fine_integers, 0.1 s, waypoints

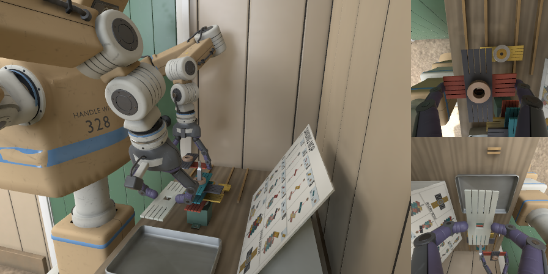R 332 -192 192, 2 34 -94, -100 6 0, 37, tips 0 -27 130, 0 27 130. L 255 172 113, 1 5 -100, 100 -1 1, 125, tips 0 73 147, 0 -69 147. Base. Camera 522 -631 465, -24 93 -29, 97 25 0
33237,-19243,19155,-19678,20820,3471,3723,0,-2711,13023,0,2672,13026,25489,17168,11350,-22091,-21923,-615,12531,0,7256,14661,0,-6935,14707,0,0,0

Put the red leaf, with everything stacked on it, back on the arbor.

33235,-19223,19187,-19783,20873,3388,2234,0,-2325,12840,0,2170,12828,26153,15989,16748,-22107,-21869,-620,11007,0,5798,15051,0,-4728,15112,56,11,-7
